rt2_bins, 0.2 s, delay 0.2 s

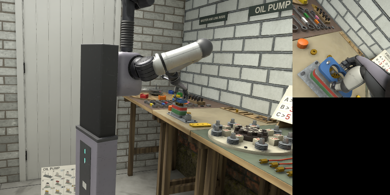R 432 -23 961, 2 9 -100, 97 -24 0, 46, tips 13 10 105, 18 69 105, 3 69 105, -11 69 102. Base. Camera -648 -1105 1203, 60 79 -16, 80 -60 6

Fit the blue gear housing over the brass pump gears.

0 128 128 123 128 128 128 154 128 128 128 128 128 128 128 128 128 128 128 128 128 128 128
